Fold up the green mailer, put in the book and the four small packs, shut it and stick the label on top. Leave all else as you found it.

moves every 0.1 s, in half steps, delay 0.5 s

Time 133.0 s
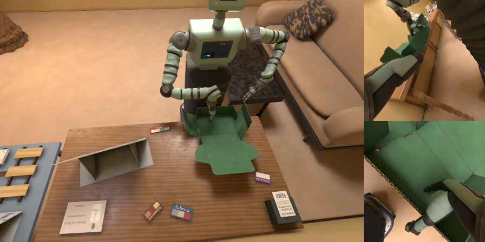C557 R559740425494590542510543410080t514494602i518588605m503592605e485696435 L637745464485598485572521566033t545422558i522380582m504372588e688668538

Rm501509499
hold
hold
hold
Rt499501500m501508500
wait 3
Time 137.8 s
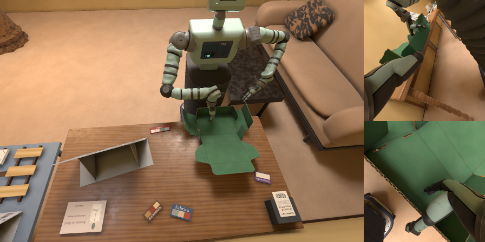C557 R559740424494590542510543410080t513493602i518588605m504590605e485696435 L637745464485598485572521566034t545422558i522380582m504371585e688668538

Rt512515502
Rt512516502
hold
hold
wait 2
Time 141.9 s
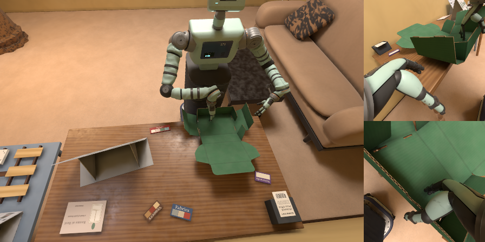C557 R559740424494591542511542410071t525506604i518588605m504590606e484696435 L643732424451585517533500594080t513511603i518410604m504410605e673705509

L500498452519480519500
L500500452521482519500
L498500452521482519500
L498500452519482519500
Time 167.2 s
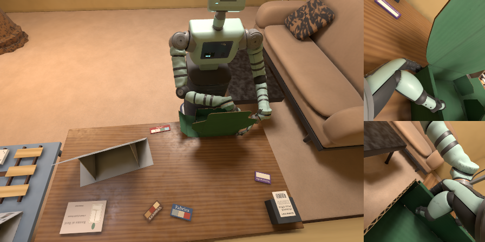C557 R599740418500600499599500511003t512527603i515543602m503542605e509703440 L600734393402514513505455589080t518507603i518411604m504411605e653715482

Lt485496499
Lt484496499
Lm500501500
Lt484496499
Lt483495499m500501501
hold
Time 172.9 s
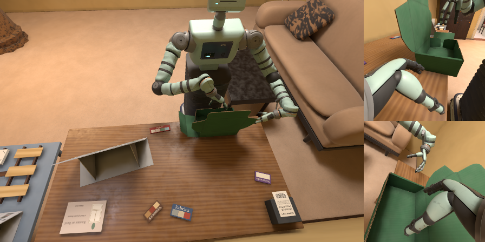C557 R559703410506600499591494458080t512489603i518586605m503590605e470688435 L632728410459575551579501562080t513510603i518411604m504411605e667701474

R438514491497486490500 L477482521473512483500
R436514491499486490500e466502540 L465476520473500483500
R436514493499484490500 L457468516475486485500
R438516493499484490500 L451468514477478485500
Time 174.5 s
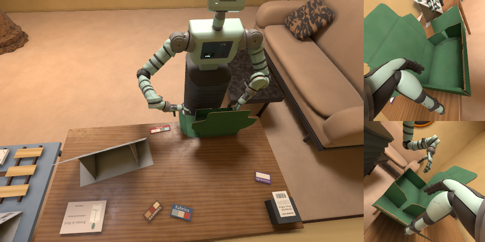C557 R505713402539592502592461500080t512489603i518586605m503590605e445692466 L594713414500600500562500579080t513510603i518411604m504411605e652712474

L504502502
hold
hold
R500502500
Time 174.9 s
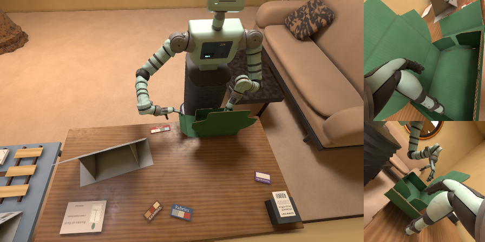C557 R496715400544590504590456508080t512489603i518587605m503590605e444691465 L580715409500600500551500586080t513510603i518411604m504411605e640713467

R502502500 L504504500
hold
hold
hold
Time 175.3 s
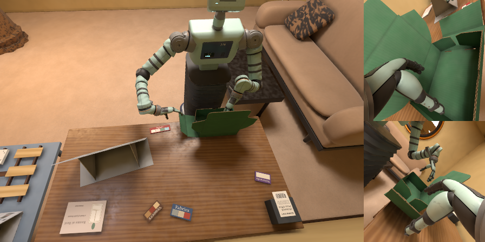C557 R496715400543590504590457508080t512489603i518587605m503590605e444691465 L580715409500600500551500586080t513510603i518411604m504411605e640713467

hold
hold
hold
hold
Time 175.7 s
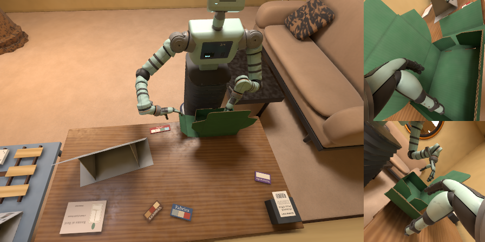C557 R497715400543590504590457508080t512489603i518587605m503590605e444691465 L580715409500600500551500586080t513510603i518411604m504411605e640713467

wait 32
R504500502500502500500 L502504502
R512502505502514506500 L502514500
R520502505503528510500 L500524500
R524500505503534510500 L500526500
R524500505501534510500 L498528500
R524500503501534512500 L498528500
R524500503503534512500 L500528500
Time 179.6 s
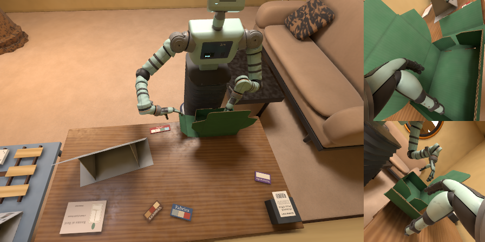C557 R498715400540591501591460500080t512489603i518587605m503590605e444691466 L580717409500600500551500586080t513510603i518411604m504411605e640713468

R524502505503532510500 L500528500
R524502505501532510500 L500528500
R524500505501534510500 L498526498
R524500505501534510500 L498526498
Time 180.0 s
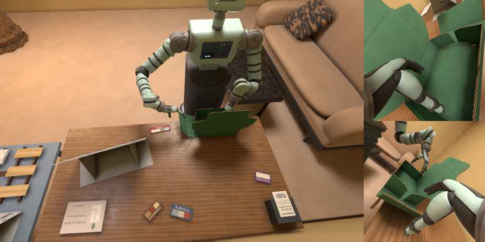C557 R502715400533594495592467478080t512489603i518587605m503590605e442692473 L580722408500600500551500586080t513510603i518411604m504411605e640715471

R524502503501532512500 L500528500
R524502503503534512500 L500528500
R526500503503534512500e509508482 L500526500
R526500503501534512500e517516477 L500526500
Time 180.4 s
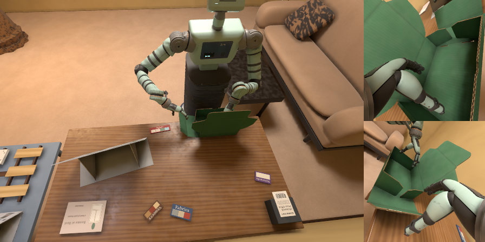C557 R507715401522597490585475454080t512489603i518587605m503590605e440691476 L579727408500600500551500586080t513510603i518411604m504411605e641716473

R524500503501534510500e521516473 L500524500
R524502503503534510500 L500522500
R524502503503534512500 L500522500
R524502503503532512500 L500522500
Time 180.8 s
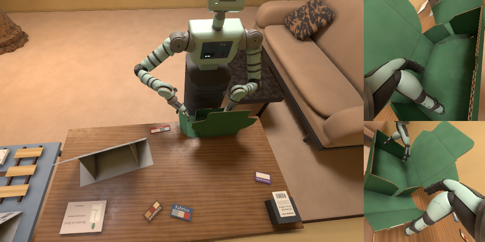C557 R512716401510599488572484433080t512489603i518588605m503590605e441692474 L579733407500600500551500586080t513510603i518411604m504411605e641716475

R524500501501532512500 L500522502
R524500501501534512500 L500522502
R524502503503534510500 L500520500
R524504503503534510500 L502518500
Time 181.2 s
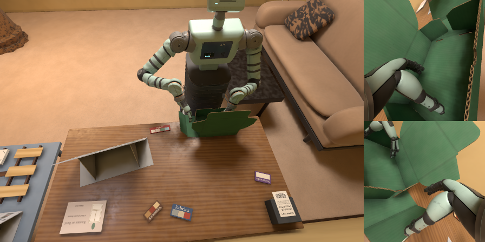C557 R516716402499599489553491416080t512489603i518588605m503590605e447696467 L578738407500600500551500586080t513510603i518411604m504411605e641717476

R526512501503534512500 L502518502
R528526501503530512500 L500518502
R526558503502520508500 L500518502
R522584505 L500518502
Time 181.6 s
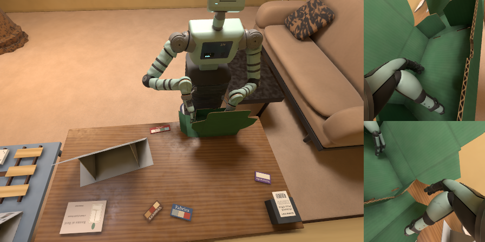C557 R521716402488599493530497405080t512489603i518588605m503590605e456700458 L578743407500600500551500586080t513510603i518411604m504411605e641718477

R518578505 L500516502500498500500
R518556501 L500516502m500499501
R530532502
R542514504e535510490
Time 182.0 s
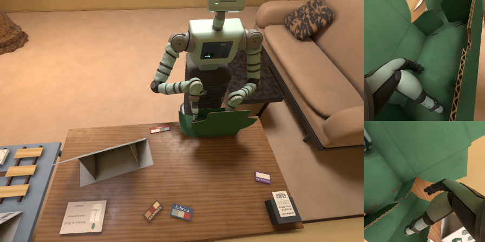C557 R527722402480598498509500400080t512489603i518588605m503590605e469706454 L578746407500600499551501586080t513510603i518411604m504411605e641718478

R546506504t501500500i500502499e541510488
R546504504e543512490 Lm500499502
R544502504i501503499e545512490
R542502504e542510492
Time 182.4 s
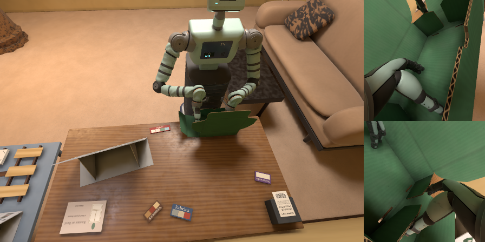C557 R532734403479598498509500400080t512489603i518588605m503590605e472709455 L578746407499600498550503586080t512511603i518411604m503411604e641718479

R528502501i501505498e528506495
Rt502500500e510502499 Lt502499500
hold
hold
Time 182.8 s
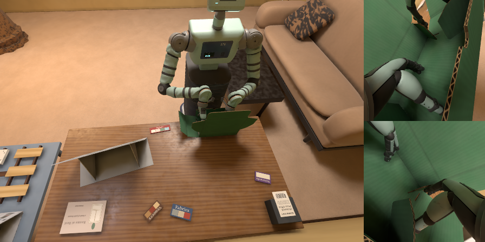C557 R542735404479598498509500400080t512490603i517587605m503590605e481711453 L578746407499600497550503586080t512511603i518411604m503411605e641718479

hold
Rt501499499
hold
R498504498
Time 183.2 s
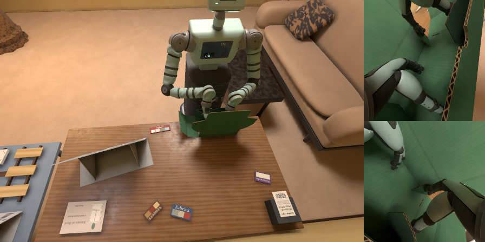C557 R545735404479598498509500400080t513490603i518588605m503590605e484712452 L578746407499600497550503586080t513511603i518411604m504411605e641718479

Rt502499499i501504498 Lt501498500m499498501
Rt502501500
Rt501502500i500505498 Lt502498500
Rt500503501i500505498 Lt502497500
Rt500503501 Lt502496501
Rt500502501
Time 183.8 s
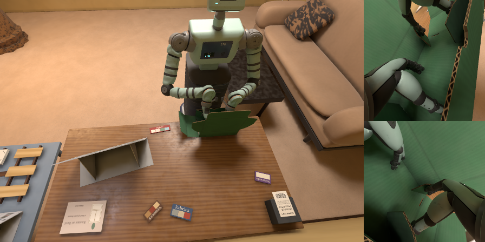C557 R545735404479598498509500400080t514490603i518588605m503590605e484712452 L578746407499600497550503586080t513510603i518411604m504411605e641718479

R498502500
R470496496t499501500
R428484492i500502499e439484509 Lt501497500
R426456494e446482505 L500516500
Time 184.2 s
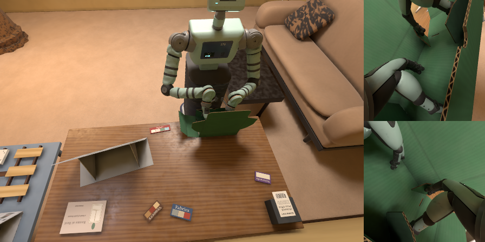C557 R545735404479598498509500400080t514493603i518590604m503590605e484712452 L578746407499600497550503586080t513509602i518411604m503410605e641718479

R452426496t499495500i500499500e484490497
R468428496500492498500 Lm500499500
R470450496498478494500t500495500
R468474498497470490500i500502500
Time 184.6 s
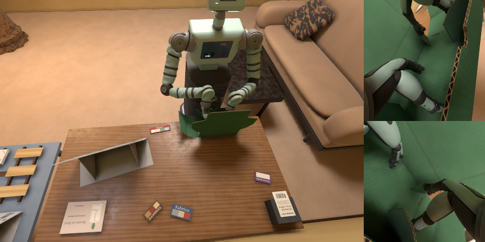C557 R540734403479598498509500400080t514495604i518591604m503590605e477710454 L578746407499600497551503586080t514509603i518411604m503410606e641718479

R470494498497468488500 Lt499499500
R470502498497466488500
R472504499497466488500
R472506499497466488500
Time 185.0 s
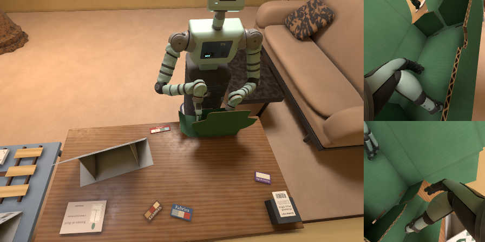C557 R529718402483598496517499401080t513490603i518587605m503590605e469706454 L578746407499600498550502586080t514507603i518411604m504410605e641718479

R472506499497466488500 Lt499498501
R472504499497466486500
R472504499497466486500
R472506499497466488500
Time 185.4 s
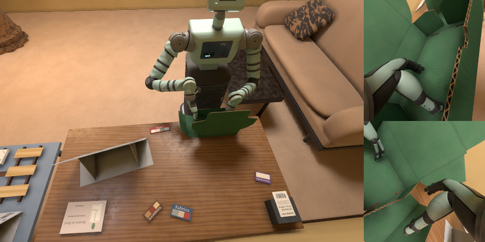C557 R523717402492599490539494408080t513489603i518589604m503590605e453698461 L578746407499600498550502586080t514508602i518411604m503410605e641718479

R472506499497466488500 Lt498498500
R472504499497466486500e473466521
R472504497497466488500e481474515
R472504497497466488500e488482509 Lm500499501
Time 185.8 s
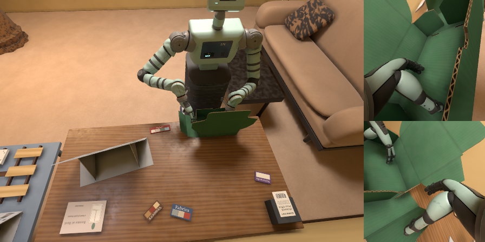C557 R517718402504599487561487421080t513489603i518589604m503590605e442691469 L578746407499600498550502586080t514508603i518411604m503410605e641718479

R472506499497466488500
R472506497497466488500
R474504497497466488500 Lm501499501
R474504497495466488500
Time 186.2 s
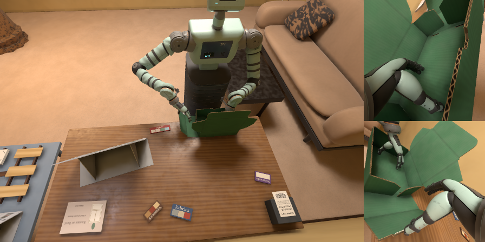C557 R511718402517598488577479440080t513489603i518589604m503590605e436684474 L578746407499600498550502586080t514508603i518411604m503410605e641718479

R474504497495464488500
R474504497497464488500
R474504497499466488500 Lm501499501
R474506497499466490500
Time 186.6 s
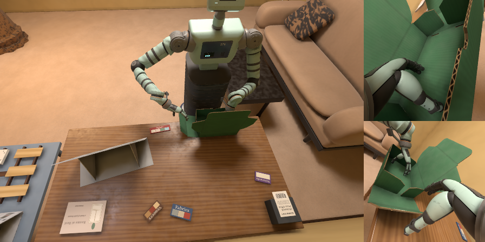C557 R505719401530595491587469463080t513489603i518589604m503590605e437685475 L578746407499600498550502586080t513507603i518411604m503410605e641718479

R474506497497466490500
R484504497498476492500 Lt498498500
hold
Lm501499501
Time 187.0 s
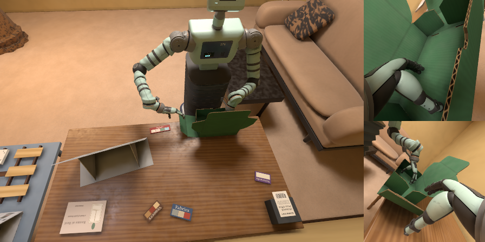C557 R498719401542591498590458491080t513489603i518589604m503590605e440688470 L578746407499600498550502587080t513507603i518411604m503410605e641718479

R502502502500500502500
hold
hold
hold
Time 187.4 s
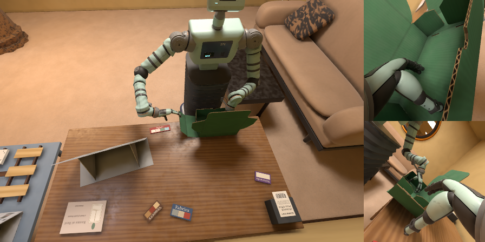C557 R494719400548588504587452508080t513489603i518589604m503590605e442688464 L578746407499600498550503587080t513507603i518411604m503410605e641718479

hold
hold
R504502500
hold
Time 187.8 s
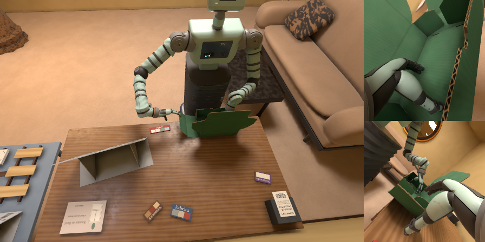C557 R494719400547588504588453508080t513489603i518589604m503590605e442687464 L578746407499600498550503587080t513507603i518411604m503410605e641718479

hold
hold
hold
hold
Lt497498500
hold
hold
hold
hold
hold
Lt498499500
hold
hold
hold
hold
hold
Lm501498500
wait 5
Lt499499500
hold
